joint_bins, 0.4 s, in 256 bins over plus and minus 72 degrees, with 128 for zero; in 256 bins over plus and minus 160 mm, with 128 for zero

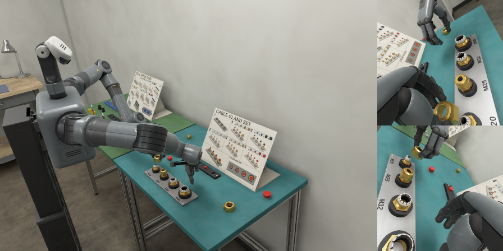R joints 75 71 -106 113 99 -17 -27, 508 -157 96, 2 1 -100, 36 93 2, 52, tips 17 13 123, 27 81 124, 6 81 124, -13 40 66. L joints 83 68 -128 123 -5 -20 91, 431 94 101, 0 0 -100, -64 77 0, 30, tips 17 -22 123, 26 -70 124, 6 -69 124, -14 -43 57. Torso joints 804. Base. Camera 68 -1247 959, 34 82 -45, 90 -42 -9

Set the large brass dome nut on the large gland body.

111 132 151 104 160 109 89 138 128 128 128 128 128 128 128 128 128 128 128 128 139 106 129 122 141 127 129 42 128 128 128 128 128 128 128 128 128 128 128 128 127 128 128 128
